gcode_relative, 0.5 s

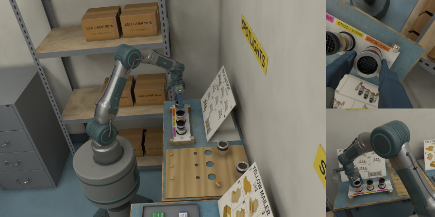R 462 357 94, -1 1 -100, -13 99 1, 59. Base. Camera 389 -1159 1183, -2 80 -60, 99 -5 -10

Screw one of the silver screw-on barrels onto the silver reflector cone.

G91 G1 X24.6 Y-13.0 Z-0.2 A-0.4 B-0.3 C-59.1 S51.1
